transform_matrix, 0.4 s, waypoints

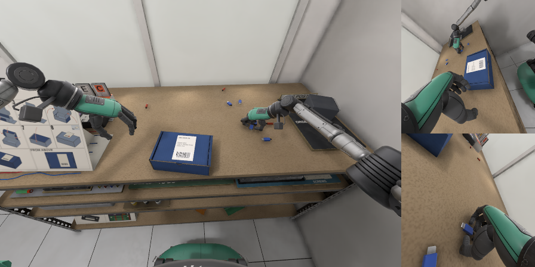R 641 -254 816, 16 -5 -99, 46 89 3, 17, tips 17 25 106, 17 70 107, 6 43 75, -10 40 66, -22 39 60. L 433 255 998, 0 0 -100, -37 93 0, 50, tips 15 -14 124, 21 -79 125, 4 -80 126, -13 -80 121, -27 -82 109. Base. Head 0 42. Camera 121 0 1334, 68 0 -73, 0 -100 0
right matrix: -0.875 0.458 0.159 0.641 0.455 0.889 -0.053 -0.254 -0.166 0.026 -0.986 0.816; gripper: 0.017; thumb: 0.017 0.025 0.106; index: 0.017 0.070 0.107; middle: 0.006 0.043 0.075; ring: -0.010 0.040 0.066; little: -0.022 0.039 0.060
left matrix: -0.930 -0.368 -0.003 0.433 -0.368 0.930 -0.003 0.255 0.004 -0.002 -1.000 0.998; gripper: 0.050; thumb: 0.015 -0.014 0.124; index: 0.021 -0.079 0.125; middle: 0.004 -0.080 0.126; ring: -0.013 -0.080 0.121; little: -0.027 -0.082 0.109
base: 0.000 0.000 0.000
head: 0.001 0.733

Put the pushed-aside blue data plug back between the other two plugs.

right matrix: -0.875 0.457 0.157 0.641 0.455 0.889 -0.055 -0.255 -0.165 0.023 -0.986 0.816; gripper: 0.009; thumb: 0.018 0.030 0.106; index: 0.018 0.063 0.108; little: -0.021 0.039 0.060
left matrix: -0.930 -0.368 -0.004 0.433 -0.368 0.930 -0.003 0.255 0.004 -0.001 -1.000 0.998; index: 0.021 -0.079 0.126
